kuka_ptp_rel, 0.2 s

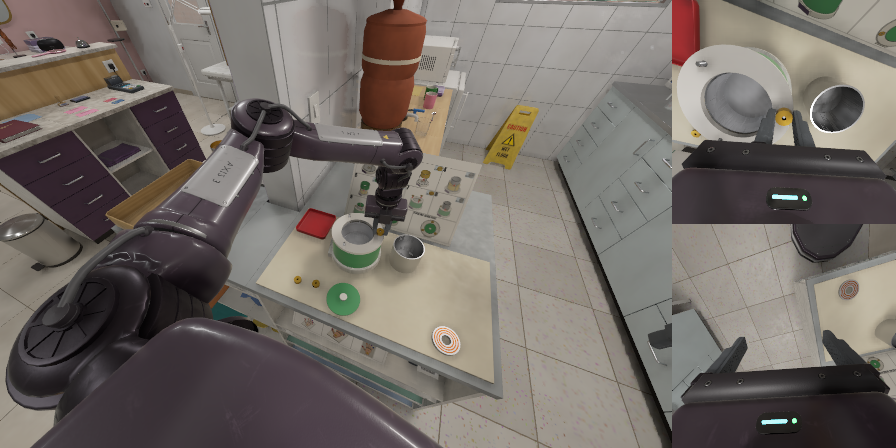R joints 148 54 -141 103 -84 29 126, 458 -354 336, 0 0 -100, 0 100 0, 110. L joints 97 26 -113 71 -73 13 -21, 581 181 149, 0 0 -100, 40 -92 0, 24. Torso joints 841. Base. Head 34 48. Camera 122 42 690, 55 37 -74, 55 -83 0

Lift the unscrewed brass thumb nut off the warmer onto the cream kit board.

R: PTP_REL {A1 0.03, A2 -0.05, A3 0.02, A4 -0.06, A5 -0.06, A6 0.06, A7 -0.04}
L: PTP_REL {A1 -0.08, A2 -0.02, A3 0.25, A4 -0.15, A5 -0.27, A6 -0.06, A7 25.47}
L: GRIP(15.8)
